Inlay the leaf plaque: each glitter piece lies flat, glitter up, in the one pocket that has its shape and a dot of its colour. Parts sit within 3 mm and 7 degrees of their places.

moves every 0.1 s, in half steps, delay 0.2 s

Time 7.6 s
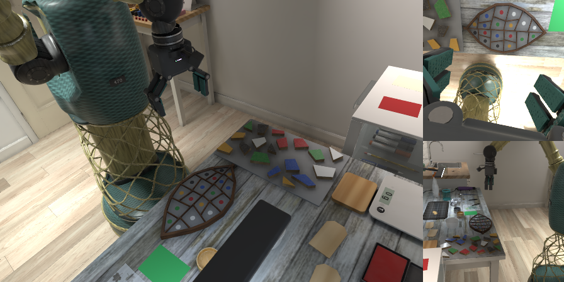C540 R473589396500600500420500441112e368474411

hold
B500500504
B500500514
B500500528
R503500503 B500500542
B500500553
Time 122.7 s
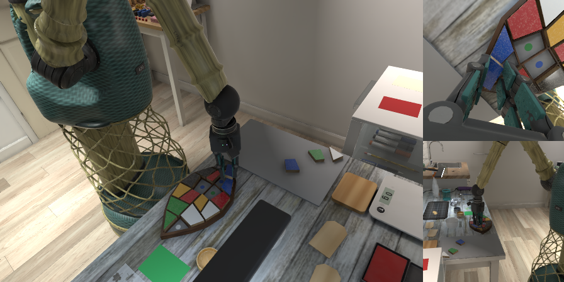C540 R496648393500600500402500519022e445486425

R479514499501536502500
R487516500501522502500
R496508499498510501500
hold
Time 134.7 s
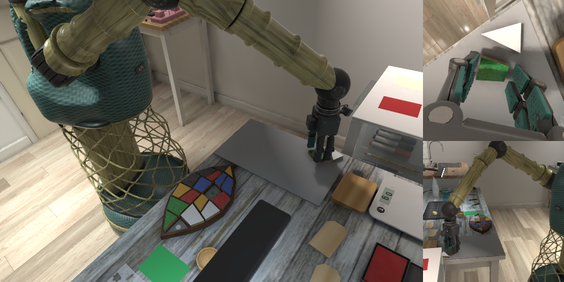C540 R570655412500600500503500400052e474526411

R500504500500500500489
hold
hold
hold
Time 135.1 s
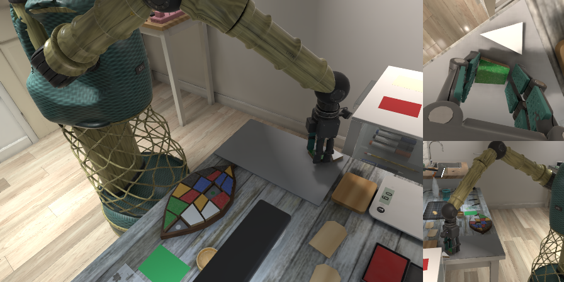C540 R571656412500600500503500400046e475526411

hold
R500492500500500500493
R500482500500500500504
R499472503e490488495
R496470501
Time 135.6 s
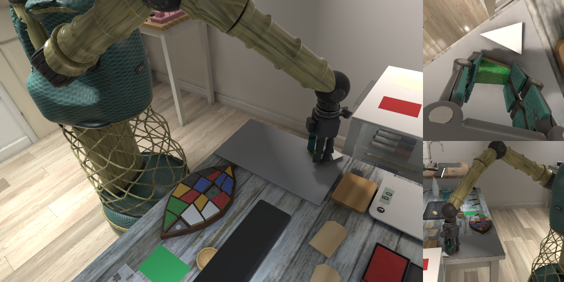C540 R571655412500600500503500400045e474525411

R488472496500504500500
R476476491500508500500
R453484484501516502500
R431490474501524502500
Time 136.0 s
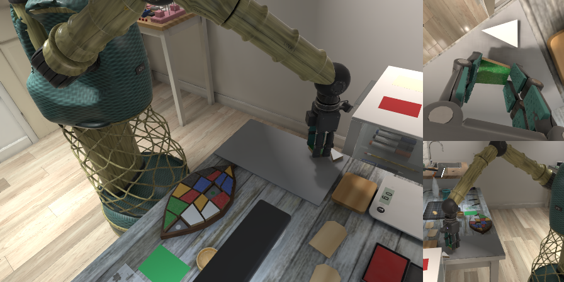C540 R569649411500600500501500400045e472522410

R407494465500530500500
R391496462500534500500
R384498460501536502500
R383500458501536502500
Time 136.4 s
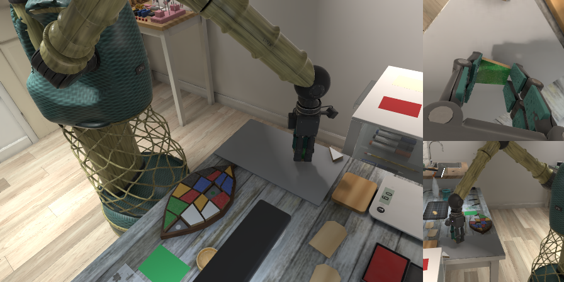C540 R549648404501600500479500402045e460509408

R385500458501536502500
R386498460501536502500e446454488
R386498460499536503500e446456490
R386500460499536503500e448460496
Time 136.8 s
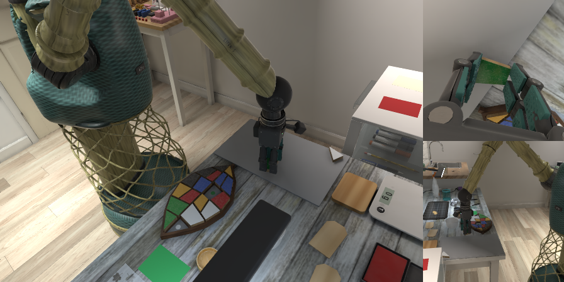C540 R527648396501600501456501410045e451500406

R383500458501536502500
R388500459501536502500
R400504463499532503500
R419510472499526503500
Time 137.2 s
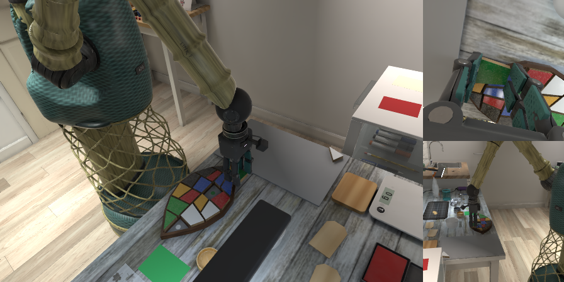C540 R502648387501600501433501426045e438491404

R445514480499518503500
R467514488501510502500
R485508494500506500500
R496502499
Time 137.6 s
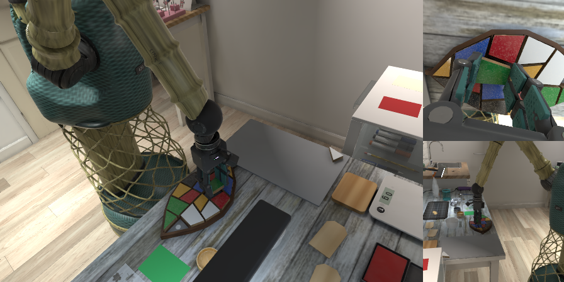C540 R486650382500600501421500439045e432487402

hold
hold
hold
hold
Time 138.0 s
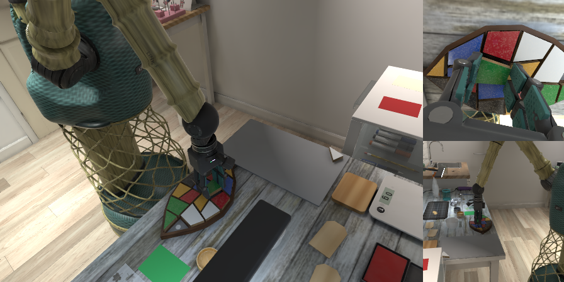C540 R485651381500600500420500440045e432487402

hold
R503500501
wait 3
R499506503500498500500
R499512503
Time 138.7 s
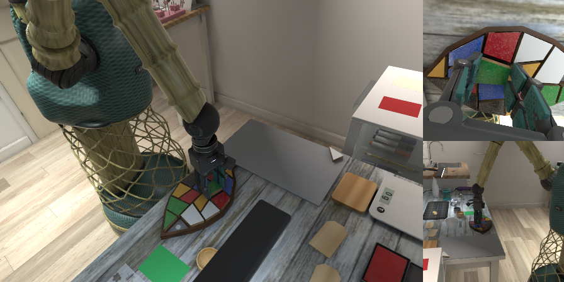C540 R485651381500600500420500440045e432487402

R500512500
R500510500
hold
R501504502500500500510
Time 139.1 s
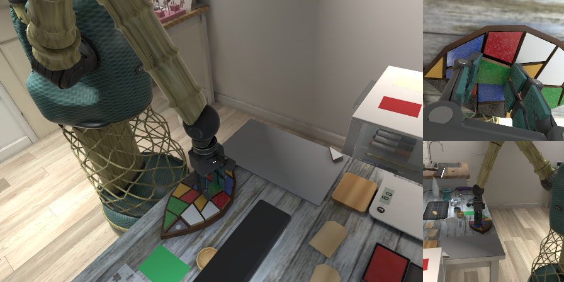C540 R485653382500600500421500439045e434489401

R500502500500500500506
R500500500
hold
hold
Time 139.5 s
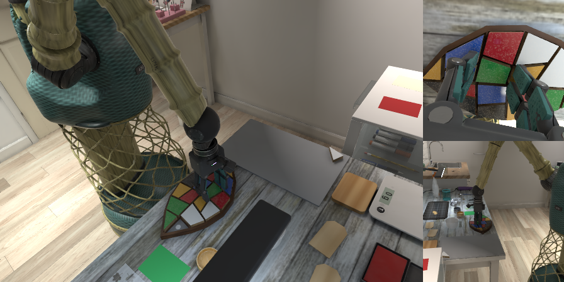C540 R485654382500600501421500439051e434489401

R501492502
R503484501500500500494
R510478505
R524480509
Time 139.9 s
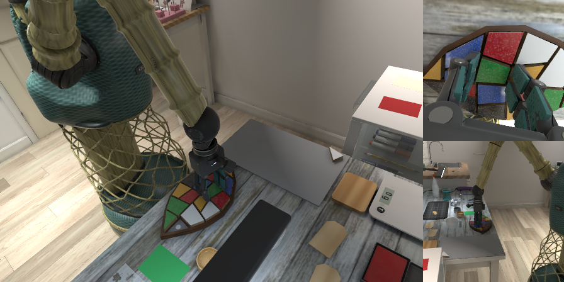C540 R485653382500600501421500439048e433488402

R549486514
R570490521500502500500
R593494528
R609498532500502500500e559528525
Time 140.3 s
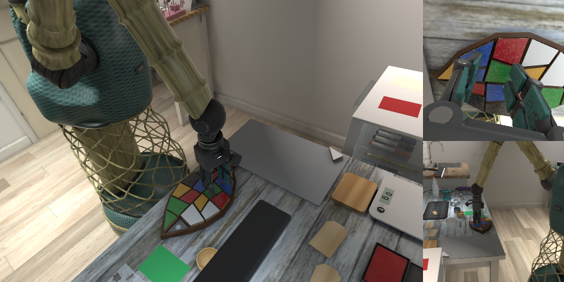C540 R493649384500600500421500439045e437488405

R614500534500502500500e561534524
R614500534499504498500e559534527
R616498533
R614498534499502498500
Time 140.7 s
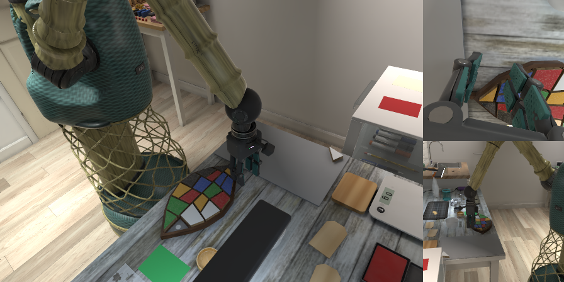C540 R516649391499600500419500441045e450495412

R615500536500502500500
R614500534
R616500533501502497500
R614500534501504497500
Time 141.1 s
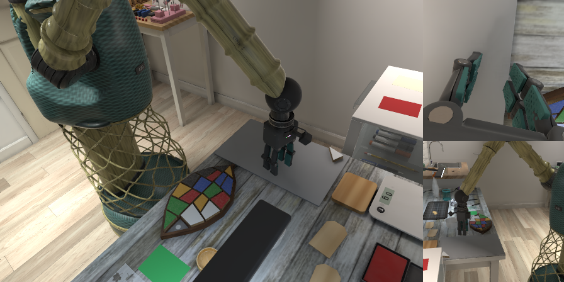C540 R541649398499600500418499442045e463505419

R614500534499504498500
R612502533
R598506529499502498500
R581510524
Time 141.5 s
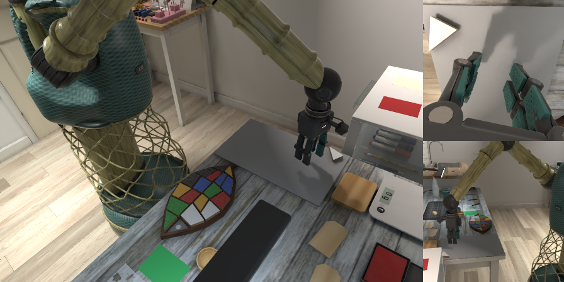C540 R566649405499600500417499444045e476519426

R556514515
R535516510
R514510504
R504502499
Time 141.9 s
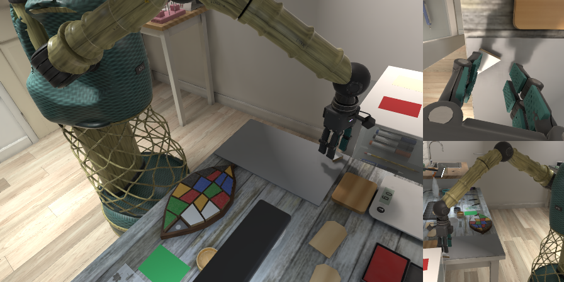C540 R581651410499600500417499445045e482528429

R499500498499502498500e497498490
Re495498491
hold
hold
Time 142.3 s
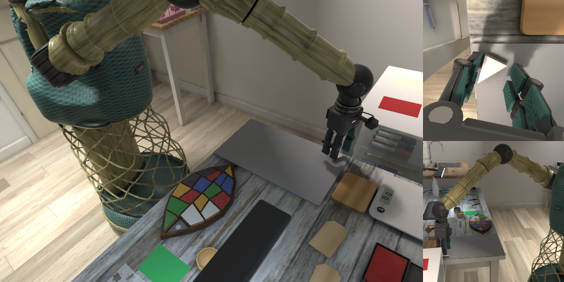C540 R583652410500600500416500446045e483530428

hold
R498498501
R498498501
hold
